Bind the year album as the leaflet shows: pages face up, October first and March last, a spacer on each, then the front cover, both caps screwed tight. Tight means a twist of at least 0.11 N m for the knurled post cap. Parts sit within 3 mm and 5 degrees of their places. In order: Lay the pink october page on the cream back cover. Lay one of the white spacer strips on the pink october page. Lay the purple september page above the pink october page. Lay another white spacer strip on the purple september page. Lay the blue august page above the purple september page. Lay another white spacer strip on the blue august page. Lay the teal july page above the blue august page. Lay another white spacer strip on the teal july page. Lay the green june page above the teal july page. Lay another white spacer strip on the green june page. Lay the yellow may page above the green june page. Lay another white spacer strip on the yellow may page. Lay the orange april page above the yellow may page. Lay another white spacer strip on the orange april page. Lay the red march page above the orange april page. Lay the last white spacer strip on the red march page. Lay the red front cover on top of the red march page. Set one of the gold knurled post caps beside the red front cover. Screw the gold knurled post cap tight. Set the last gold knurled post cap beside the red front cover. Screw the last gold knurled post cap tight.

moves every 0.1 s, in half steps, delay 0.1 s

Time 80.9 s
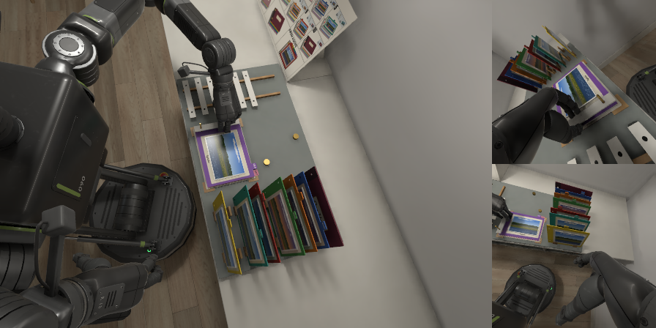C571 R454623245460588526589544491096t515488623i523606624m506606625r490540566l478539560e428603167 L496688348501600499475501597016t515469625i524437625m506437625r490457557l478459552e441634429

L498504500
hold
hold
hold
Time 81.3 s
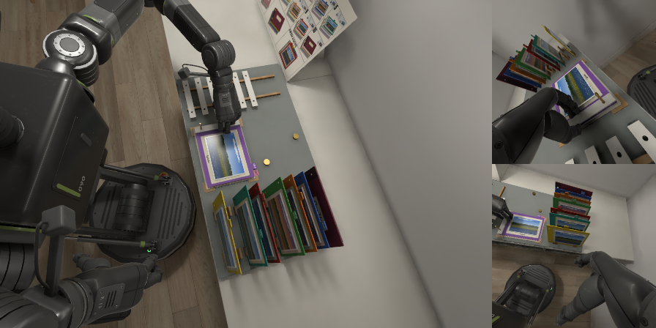C571 R454623245460588526589544491096t515488623i523606624m506606625r490540566l478539560e428603167 L496689348501600499475502597016t515469625i524437625m506437625r490457557l478459552e440634429

Lt501496499i499502499m500502499
L500500498t501500500i500501500m500501500
Lt500501500i500499500m500499500
L500498500t500501500i500498500m500498500
L500486500t500502500i500497500m500497500
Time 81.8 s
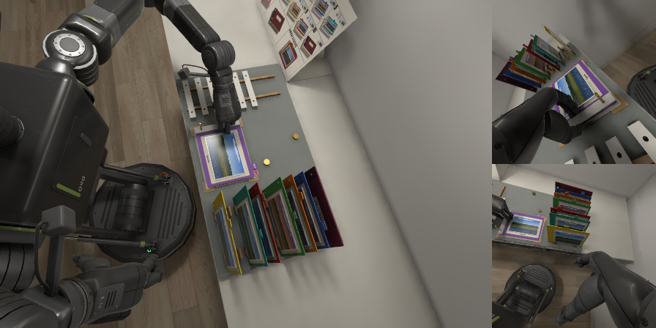C571 R454623245460588526589544491096t515488623i523606624m506606625r490540566l478539560e428603167 L496689348501600499475502597019t515470625i524436625m506437626r490457557l478459552e440634429

L500472500t500503500i500497500m500497500
L502454496500496502500t500503500r500501502l500500502
L508442492498494502500r500500504l500501504
L517434483494488502500r500502505l500501503
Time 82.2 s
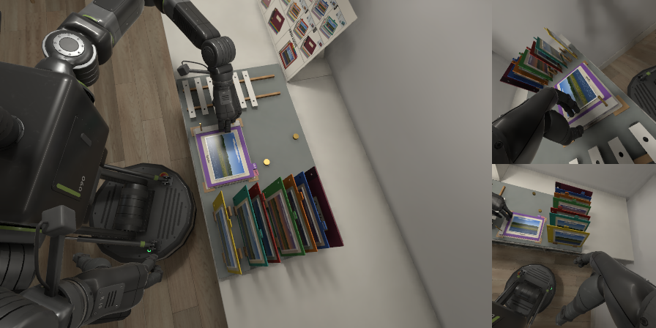C571 R454623245460588526589544491096t515488623i523606624m506606625r490540566l478539560e428603167 L497683347501600499474502596025t515473625i524433625m507433626r490458558l478459553e441633429

L527436477490482504500r500500504l501502503
L537446469488474508500r500500502l501501503
L543456460486470509500r500500502l501501503
L546462458484468509500r500500502
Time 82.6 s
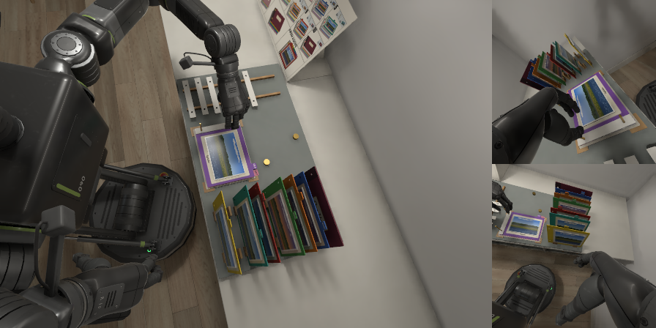C571 R454623245460588526589544491096t515488623i523606624m506606625r490540566l478539560e428603167 L503671342497600492460507592026t515473625i524433625m507433626r490458563l479461558e447632426

L546464458482466507500l500500502e533494483
L547464460484466509500r500501501
L544464458484466509500r500501501
L546464458484466509500r500501501
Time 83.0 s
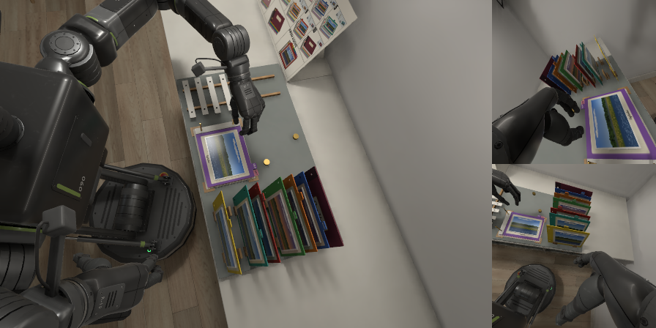C571 R454623245460588526589544491096t515488623i523606624m506606625r490540566l478539560e428602167 L512664333494598479439513578026t515474625i524433625m507433626r490459565l479461560e454631422

L546464458482466507500
L546462458484466507500
L542464458484468507500
L542464458484468509500
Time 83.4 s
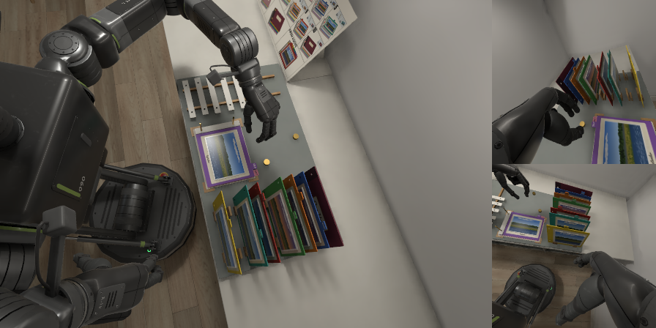C571 R454623245459588526589544491096t515488623i523606624m506606625r490540566l478539560e428603167 L522656324495594467422517560026t515474625i524433625m507433626r490460566l479461560e462631417

L545464460482466509500
L544464458484466509500e537486469
L544464458484466507500
L544464456484466507500
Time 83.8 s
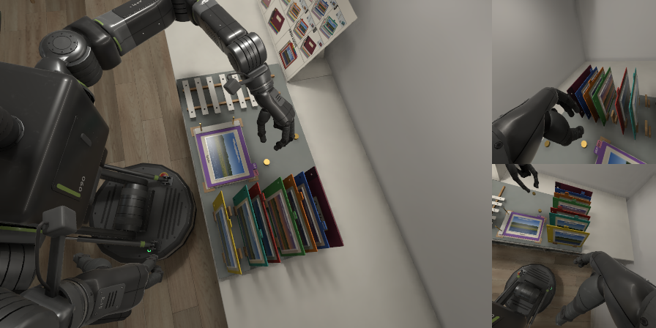C571 R454623245459588526589544491096t515488623i523606624m506606625r490540566l478539560e428603167 L531649315498590456409517538026t515474625i524433625m507433626r490460566l479461560e470628410

L544466454484466509500
L544472446484468509500
L546478436484468507500
L547486426484470507500
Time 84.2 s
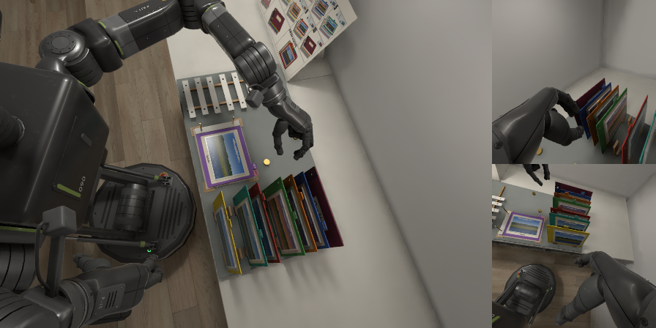C571 R454623245460588526589544491096t515488623i523606624m506606625r490540566l478539560e428603167 L541643304504584446402514515026t515474625i524433625m507433626r490460566l479461560e479627399

L551492416486470507500e551494414
L551498408486470507500e548494404
L548500406486472507500
L547504408488474506500
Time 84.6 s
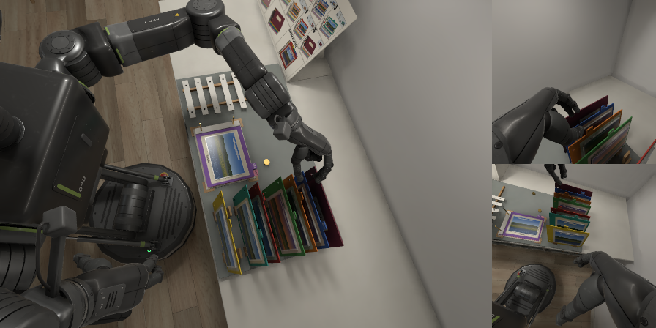C571 R454623245459588526589544491096t515488623i523606624m506606625r490540566l478539560e428602167 L552642286512579440401509493026t515474625i524433625m507433626r490460566l479461560e489626380

L543510412488476504500
L535516421490480504500
L526522435494486502500
L514520455496492500500e506504448
